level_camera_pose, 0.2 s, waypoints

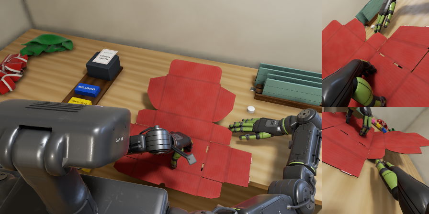R 341 826 623, -12 99 6, -86 -13 49, 29, tips 55 104 75, 27 143 97, 4 153 102, -17 142 101, -40 120 89. L 56 800 546, 1 100 1, -59 2 -81, 72, tips 15 -7 125, 21 -93 126, 4 -95 126, -12 -93 122, -28 -95 107. Base. Camera 1618, -1 71 71, 100 2 0
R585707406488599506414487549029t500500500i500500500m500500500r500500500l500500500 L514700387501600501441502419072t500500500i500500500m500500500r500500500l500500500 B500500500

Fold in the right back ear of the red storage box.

Rr499503496l500502498 L514701387502600502441502419050t501488500m501504501l500499500
